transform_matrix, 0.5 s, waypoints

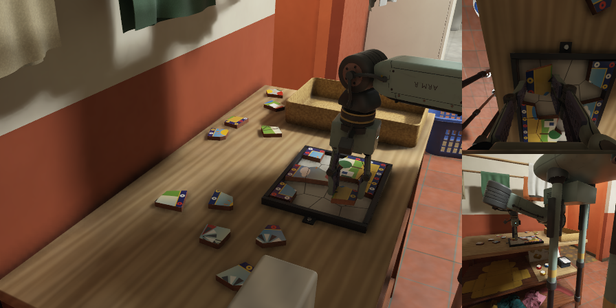R 531 128 64, 0 0 -100, 94 -34 0, 43. Base. Camera 668 950 560, 11 -88 -47, -99 -13 0
matrix: 0.340 0.940 -0.002 0.531 0.940 -0.340 -0.003 0.128 -0.004 0.000 -1.000 0.064; gripper: 0.043
base: 0.000 0.000 0.000

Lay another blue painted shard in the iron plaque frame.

matrix: 0.340 0.941 -0.001 0.531 0.941 -0.340 -0.005 0.128 -0.005 0.001 -1.000 0.065; gripper: 0.038
base: -0.012 -0.046 -0.034
